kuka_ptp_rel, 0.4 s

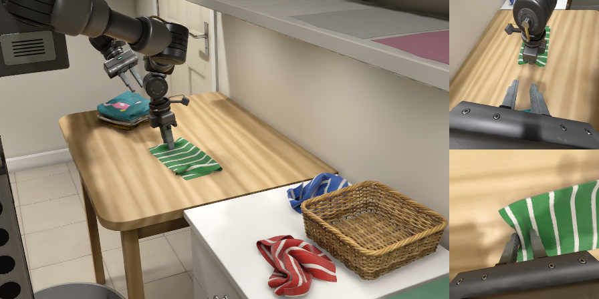R joints 66 -12 -112 68 -68 -24 -13, 442 53 14, 14 -4 -99, 8 -100 5, 25. L joints 55 68 -90 131 -24 -20 37, 394 220 178, 34 -61 -72, -94 -13 -33, 25. Torso joints 863. Camera -36 -1467 691, 37 83 -40, 91 -42 -2

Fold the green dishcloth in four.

R: PTP_REL {A1 0.05, A2 0.03, A3 -0.02, A4 -0.01, A5 -0.16, A6 -0.02, A7 0.07}
R: GRIP(12.3)
L: PTP_REL {A1 -0.02, A2 0.05, A3 0.00, A4 -0.04, A5 0.04, A6 0.09, A7 -0.05}
